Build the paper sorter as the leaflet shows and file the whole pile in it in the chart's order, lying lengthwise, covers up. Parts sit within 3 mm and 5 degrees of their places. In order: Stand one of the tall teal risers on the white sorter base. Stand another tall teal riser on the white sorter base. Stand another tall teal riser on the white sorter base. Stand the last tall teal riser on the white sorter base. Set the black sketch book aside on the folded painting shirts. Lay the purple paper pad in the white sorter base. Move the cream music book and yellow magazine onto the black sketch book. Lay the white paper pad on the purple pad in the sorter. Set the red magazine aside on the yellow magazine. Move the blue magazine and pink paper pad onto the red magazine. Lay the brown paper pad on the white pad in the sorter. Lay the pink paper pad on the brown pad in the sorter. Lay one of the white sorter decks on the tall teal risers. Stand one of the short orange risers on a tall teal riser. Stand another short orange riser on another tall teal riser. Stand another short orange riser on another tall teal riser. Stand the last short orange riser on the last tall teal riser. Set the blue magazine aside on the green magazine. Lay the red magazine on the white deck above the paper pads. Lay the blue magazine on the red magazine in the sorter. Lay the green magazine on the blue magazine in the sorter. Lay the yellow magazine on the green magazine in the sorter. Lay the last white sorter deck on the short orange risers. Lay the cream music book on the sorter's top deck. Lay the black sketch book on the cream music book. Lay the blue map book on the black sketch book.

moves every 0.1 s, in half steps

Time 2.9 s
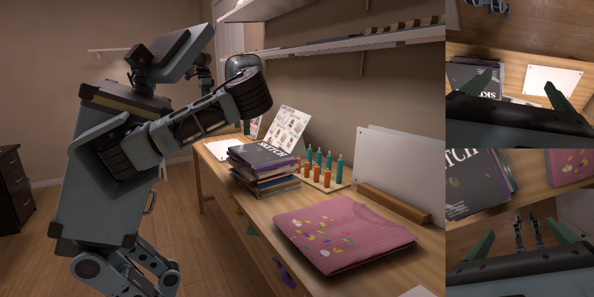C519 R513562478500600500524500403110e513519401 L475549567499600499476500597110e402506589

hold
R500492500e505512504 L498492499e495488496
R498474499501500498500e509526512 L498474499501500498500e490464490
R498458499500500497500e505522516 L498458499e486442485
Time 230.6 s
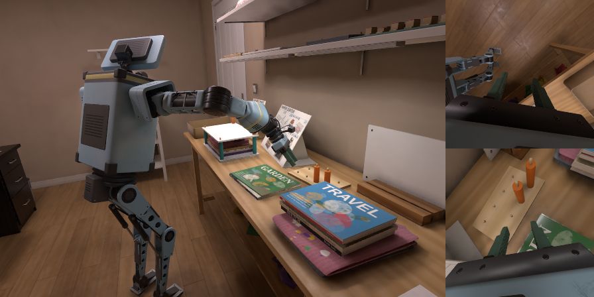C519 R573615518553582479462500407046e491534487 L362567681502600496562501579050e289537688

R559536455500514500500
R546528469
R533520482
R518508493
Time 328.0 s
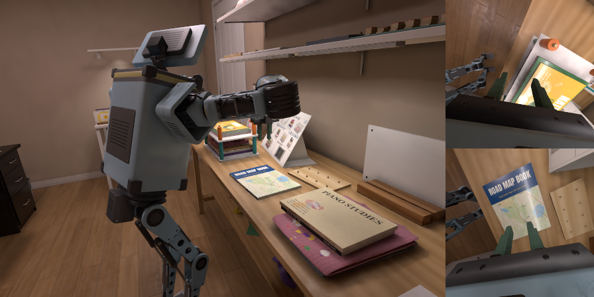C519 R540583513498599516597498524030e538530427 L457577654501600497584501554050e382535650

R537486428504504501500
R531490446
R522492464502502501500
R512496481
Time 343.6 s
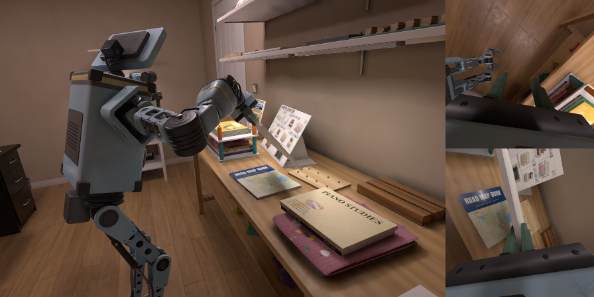C519 R528560506554571545575435512008e473542411 L388567633500600497574502568050e316531651

R492470577504498481500
R492472577504498481500
R492474577506496479500
R489480577506496479500
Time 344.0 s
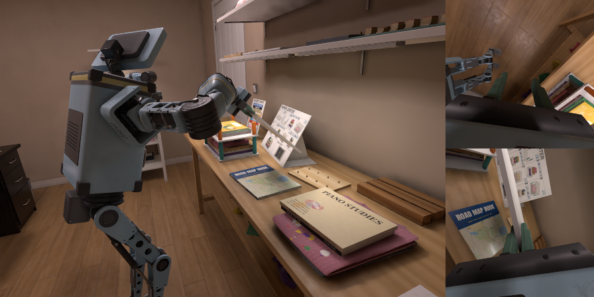C519 R527554523563561548565425511008e483534421 L388567633500600497574502568050e316531651

R481486578506496479500e544462558
R478490579506496479500
R477492578507496478500
R472498577506498479500
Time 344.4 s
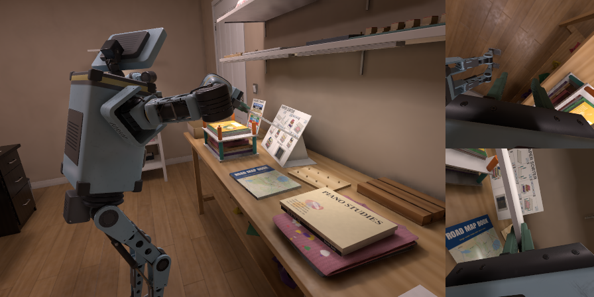C519 R522553541570549552553416510008e492527435 L388567633500600497574502568050e316532651

R469500577504496478500
R468504579505496476500e532480594
R468508579507496478500e527482598
R467508578506496479500e521490601
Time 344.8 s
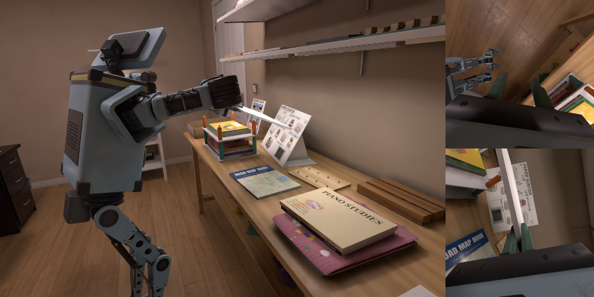C519 R516554558576536554539408507008e500522456 L388567633501600497574502568050e316531651

R468510576504496478500
R467510578504496478500
R464512578506496479500
R462514577506498479500e497512608
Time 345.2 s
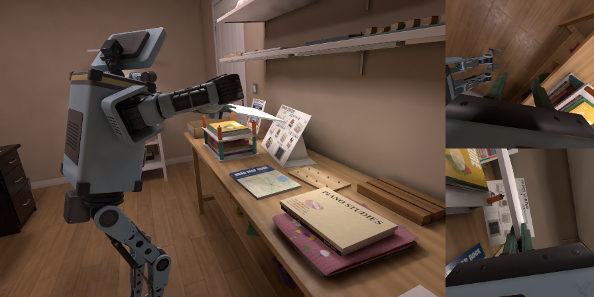C519 R508558575579524557525403505008e502523479 L388567633500600497574502568050e316531651

R463514575506498479500e489510604
R462514577506496479500e483516600
R464514578506496479500e477520593
R464516578504496481500e471522591
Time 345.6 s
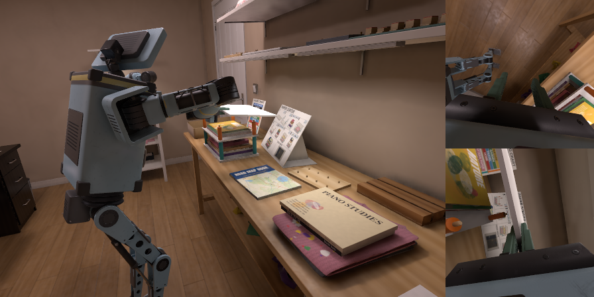C519 R500562592580511559511401503008e499527502 L388567633500600497574502568050e316531651

R463514580505498484500e467522588
R461516581504498485500e461526586
R462512584505498486500e457524580
R461510586e452524577
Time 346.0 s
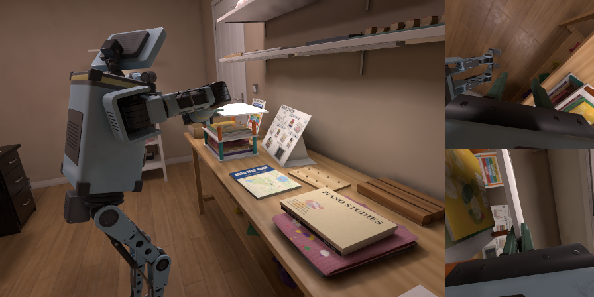C519 R492565610580501560501400500008e490532521 L388567633500600497574502568050e316531651

R461512586e449524571
R466510575
R475512559
R484518541
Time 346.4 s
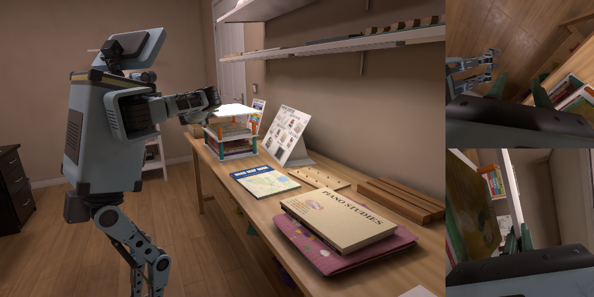C519 R484569627580501560501400500008e480538534 L388567634500600497574502568050e316531651

R491522526
R496528512
R500526503
R501516498
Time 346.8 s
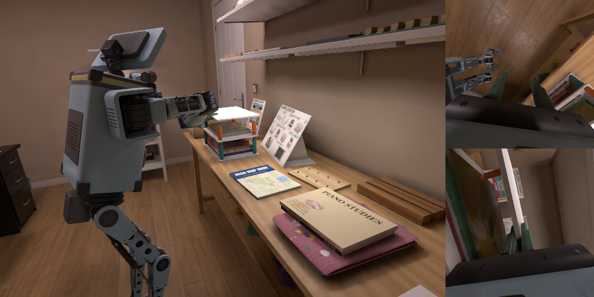C519 R483575630580501560501400500008e476543537 L388567633500600497574502568050e316531651

R501502498
hold
R500496500502500494500
R500496500
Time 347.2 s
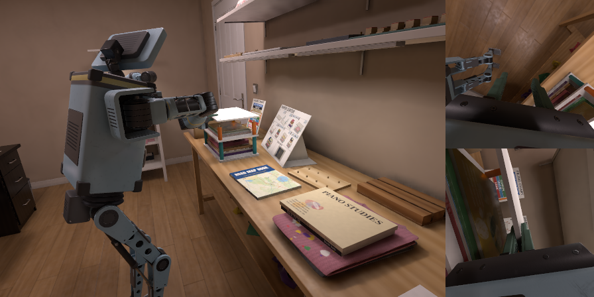C519 R483576630580500560500400501008e476543537 L388567633501600497574502568050e316531651

R500496500502500497500
R498498499
R489504494504496498500
R479510492504494498500e500500500
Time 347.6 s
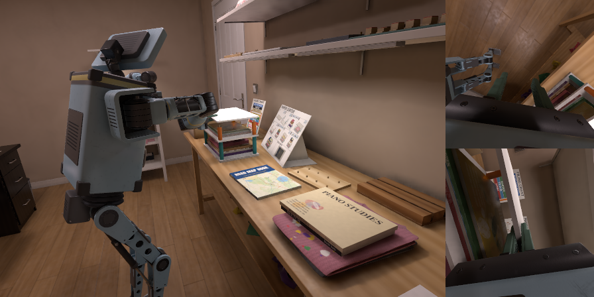C519 R482577630579500562500400500008e477543537 L388567633500600497574502568050e316531651

R485508494
hold
hold
hold
R500502500
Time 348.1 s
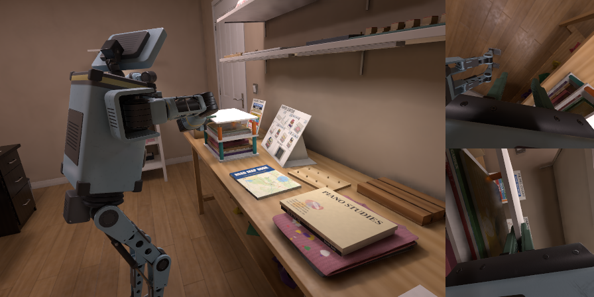C519 R481578629578500562501400500008e476543537 L388567633500600497574502568050e316532651

R500506500504498495500
R500508500
R500508500
R500508500
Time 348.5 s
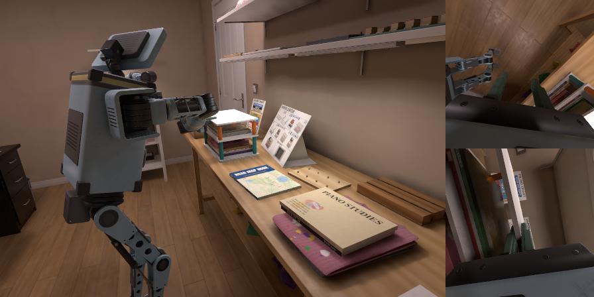C519 R481580629578500563500400500008e476545537 L388567633500600497574502568050e316532651

R498508499
R498508499
R500508500
R500508500
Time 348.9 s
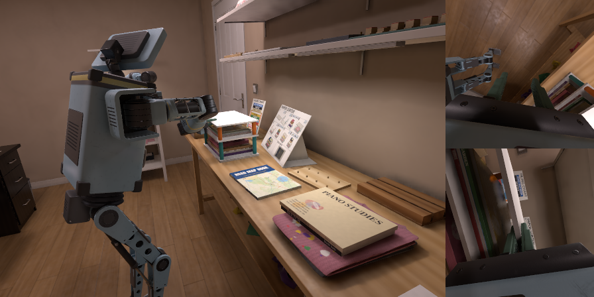C519 R481583629578500563500400499008e476546538 L388567633500600497574502568050e316532651

R498508499
R498504499
hold
hold
R500498500
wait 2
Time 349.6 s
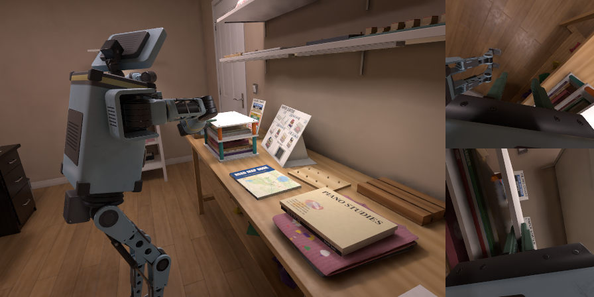C519 R480583629578500563500400500008e476547538 L388567633500600497574502568050e316532651

hold
R500500500500500500516
hold
hold
hold
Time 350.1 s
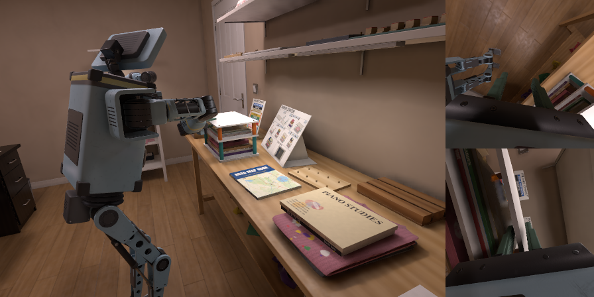C519 R480583629578500563500400500024e476547538 L388567633501600497574502568050e316532651

R498500499 L500500500500500500480
R487500490 L503506492
R473502480 L509512484
R460502470 L514520475
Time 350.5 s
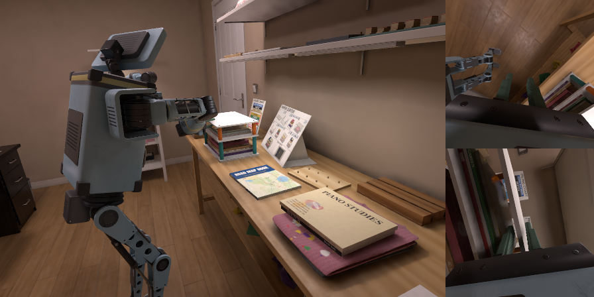C519 R477584627578500563500400500024e476548538 L389568632500600497574502568030e317532651

R455500464 L518528469
R453500462e495498504 L526534462
R456502465 L531540456500498500500
R468506459495500504500 L538542456
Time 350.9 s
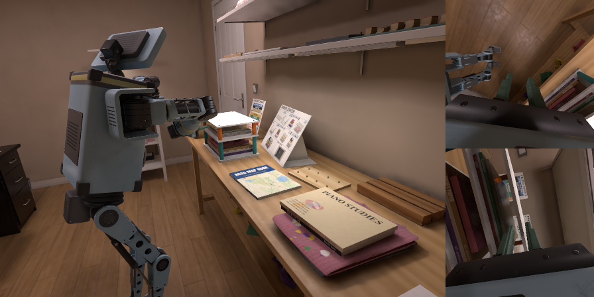C519 R467583619578500563500400499024e475548538 L394575624500600497573502568030e325533653

R483514447489500512506 L544542458
R500518427484500518500 L552538461
R511526408480500523500e554492445 L556540465501498498500
R523530402478498526500e559488432 L558540469e570512497
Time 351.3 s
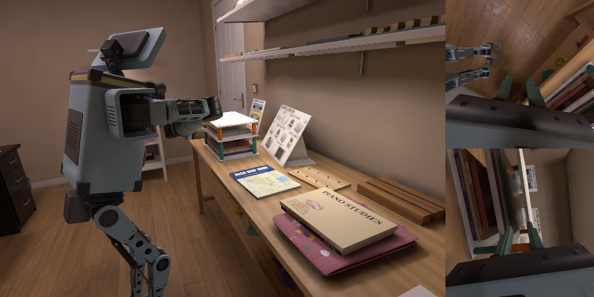C519 R466588603576517562513401511030e483547530 L405585615500600498572502569030e339537654

R531532406475498526500e560488420 L559536472e569510495
R537530410475498526500e557488411 L560534470
R543532417476500529500e553486403 L560534467500498500500
R546530422476500529500e547480398 L561532466
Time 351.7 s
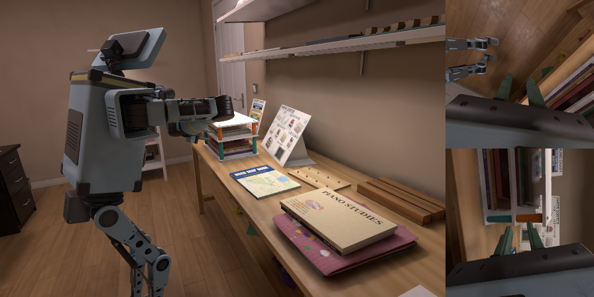C519 R474594584569543558532410529030e496545510 L418593609499600498572502570030e355540652

R548528426476498529500e539476394 L559530465
R550528427474498528500e532474391 L558530463500498500500
R550524430474498528500e523474392 L559526462
R551522433476498529500e514474395 L558522463
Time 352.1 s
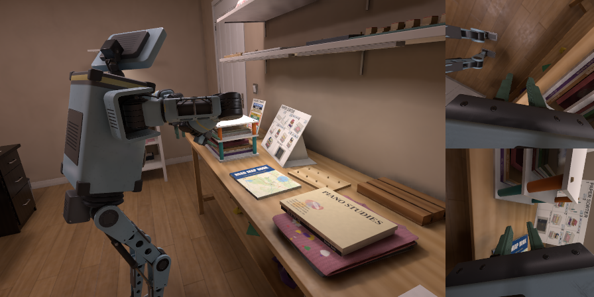C519 R483600570559564550546423544030e503539487 L430598602499600498571502571030e371544646

R551526433476498529500e506476399 L554524465
R552520431477498528500e497476408 L548516469
R552522431477498528500 L539516472500498500500
R548520436477498528500 L528512479
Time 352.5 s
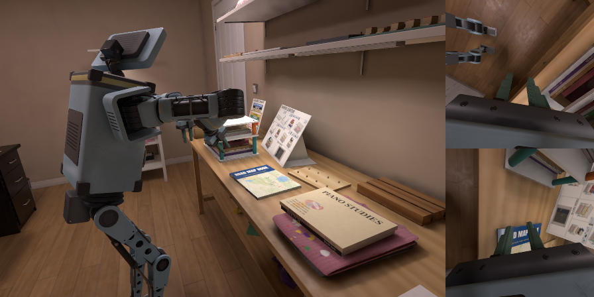C519 R496606553540585535561447559030e503535466 L442604594498600498570502571030e382546640

R545516444479498524500 L521506486
R535512456484498518500 L510504493
R526508469489500512500
R513504482492500507500 L500500500
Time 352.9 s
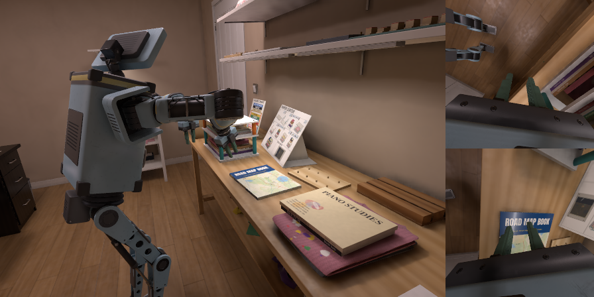C519 R504608543527593525566463565030e501534457 L445605592499600499570502571030e385547638

R505502494
R501502498500500500500
hold
hold
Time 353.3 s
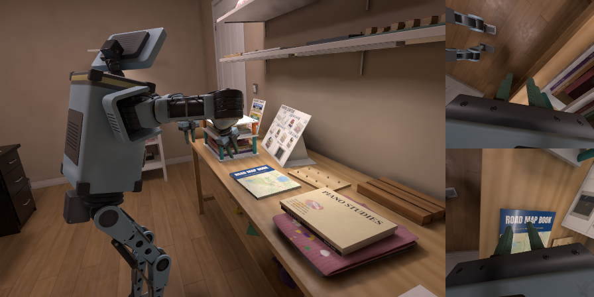C519 R505609542526594523567465566030e501534456 L445605592499600499570502571030e385547638

B500499499
B501496498
R500500500 B502493496
B504490494
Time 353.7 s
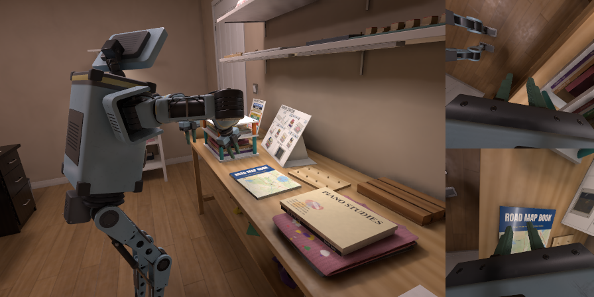C519 R507609540527594523567465565030e502534454 L447605590499600499571502571030e387547637

B505486493
B505483491
B505481489
B506478488
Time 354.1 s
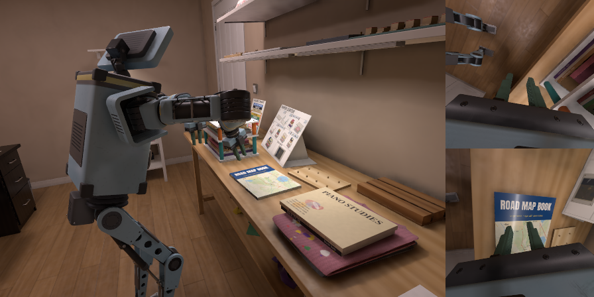C519 R513609533527594522569465563030e507534447 L455605585499600499573502569030e396547633

B508475487
B509473485
B509471483
B509468482
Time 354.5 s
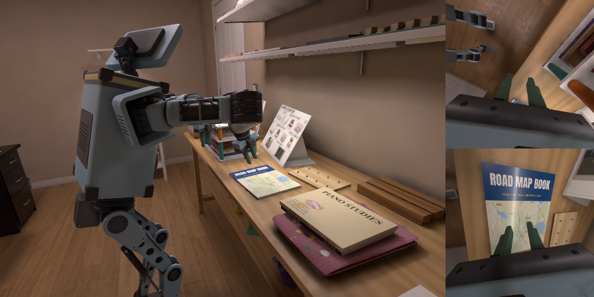C519 R526609518528594521572465560030e514534434 L470605573499600499576502565030e412547625

B510466482
B510465481
B510464480
B511463479
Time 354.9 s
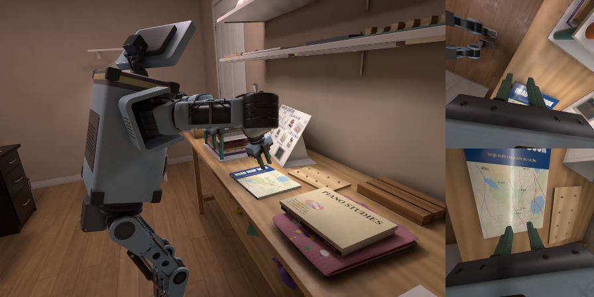C519 R539609500529594519576465555030e522534417 L487605558499600499580502560030e432547614

B512462479
B512461479
B511461479
B511461478
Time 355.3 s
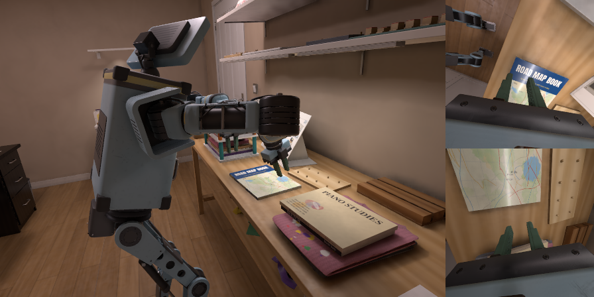C519 R553609479531594517579465550030e531534398 L505605540498600499584502555030e453547600

B511461478
B511462479
B511463479
B511464480
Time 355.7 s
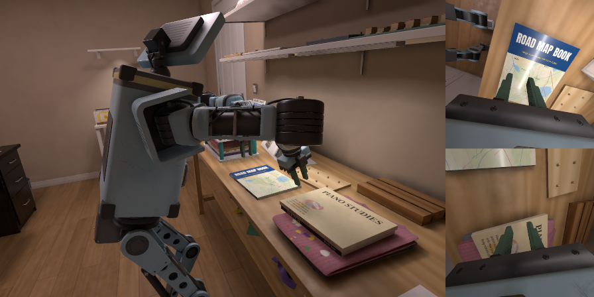C519 R565609457532594515582465545030e537534378 L521605522498600499587502549030e473547585

B511465481
B510466482
B509468482
B509470483
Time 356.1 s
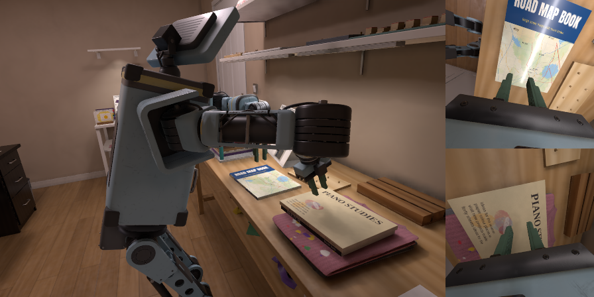C519 R573609441532594514584465541030e542534361 L532605507498600499589502545030e490547570

B508473485
B507475486
B507478487
B506480489
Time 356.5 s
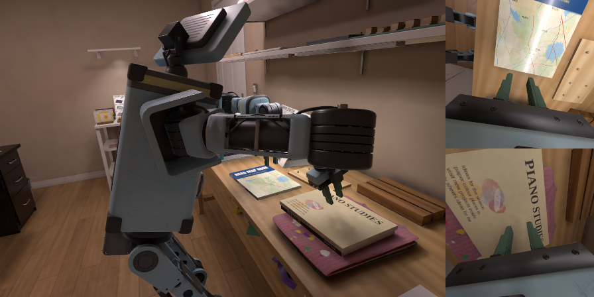C519 R580609424533594512586465537030e545534347 L542605493498600499591502541030e502547559

B505483491
B505486492
B504489494
B502492496
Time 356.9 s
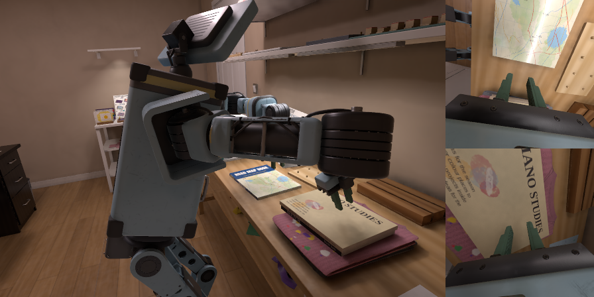C519 R583609416533594512587465535030e546534339 L547605486498600499592502539030e509547552

B501496498
hold
hold
hold
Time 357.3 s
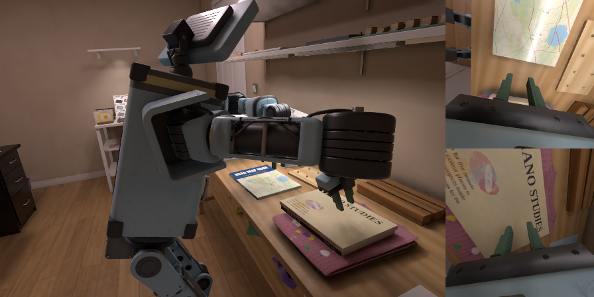C519 R583609416533594511587465535030e547534338 L547605486498600499592502538030e510547551

hold
hold
R505502486499500504500 L508504489
R512504471496498509500 L517508478
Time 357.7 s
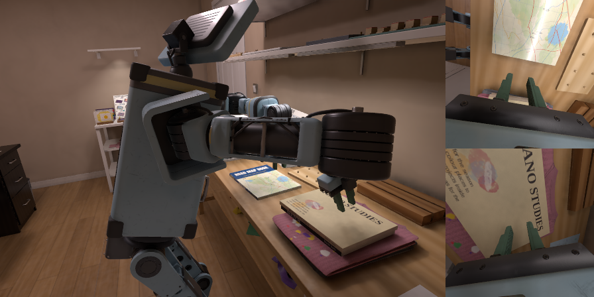C519 R584609414531594511588467535030e546534338 L549605484498600499592502538030e510547550

R519508454494498515500 L524512465
R521510443493498520500 L529516454500498500500
R524510435492498524500 L537522445
R526512432490498527500 L539524442501498498500
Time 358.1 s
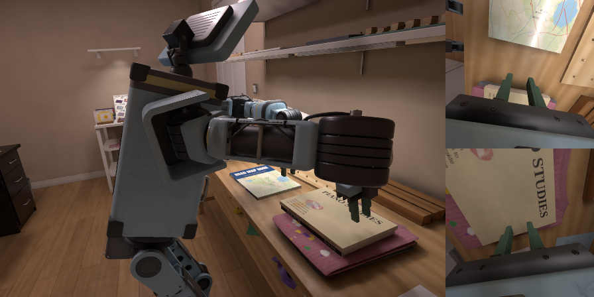C519 R589611401516599505591484538030e544534334 L556609473498600499592502539030e515549540

R524514438491496526500e504498505 L537522448501498498500
R521514446492496521500e504498505 L530520457
R516510459495498514500e505498506 L521516468
R509510472496500509500e503502502 L513514480
